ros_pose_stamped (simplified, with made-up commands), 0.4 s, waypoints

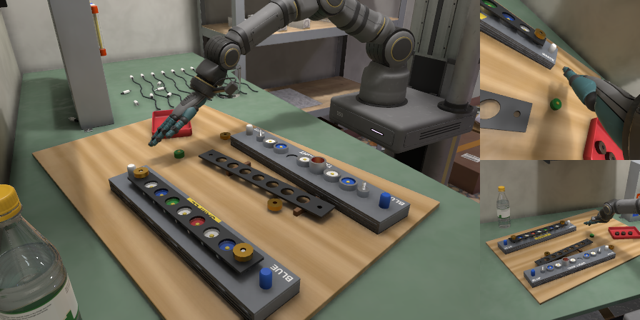R 685 31 47, -2 10 -100, 99 -12 -3, 22, tips 47 87 63, 22 119 83, 3 124 91. Base. Camera 909 783 411, -38 -80 -47, -90 44 -3
pose: {position: {x: 0.6853, y: 0.0306, z: 0.0473}, orientation: {x: -0.746, y: -0.664, z: -0.026, w: 0.042}}
gripper: {position: 0.0222}
thumb: {thumb_x: 0.0467, thumb_y: 0.0868, thumb_z: 0.0630}
index: {index_x: 0.0224, index_y: 0.1192, index_z: 0.0833}
middle: {middle_x: 0.0026, middle_y: 0.1241, middle_z: 0.0911}
base: {forward: 0.0000, left: 0.0000, turn_left: 0.000}

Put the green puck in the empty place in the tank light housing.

pose: {position: {x: 0.7193, y: 0.0230, z: 0.0461}, orientation: {x: -0.743, y: -0.670, z: 0.009, w: 0.010}}
gripper: {position: 0.0245}
thumb: {thumb_x: 0.0461, thumb_y: 0.0867, thumb_z: 0.0634}
index: {index_x: 0.0221, index_y: 0.1213, index_z: 0.0803}
middle: {middle_x: 0.0036, middle_y: 0.1287, middle_z: 0.0863}
base: {forward: 0.0000, left: 0.0001, turn_left: 0.000}
